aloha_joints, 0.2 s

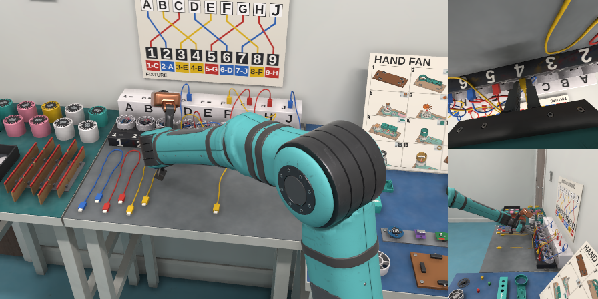R joints -7 14 107 -83 38 106, 898 -42 848, 70 -54 -48, 61 79 0, 13. Base. Camera -111 387 1607, 70 -39 -59, -49 -87 0
[-0.114, 0.249, 1.868, -1.450, 0.664, 1.845, 0.12, 0.000, 0.000, 0.000]

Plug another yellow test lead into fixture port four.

[-0.116, 0.248, 1.869, -1.461, 0.670, 1.850, 0.22, 0.000, 0.000, 0.000]
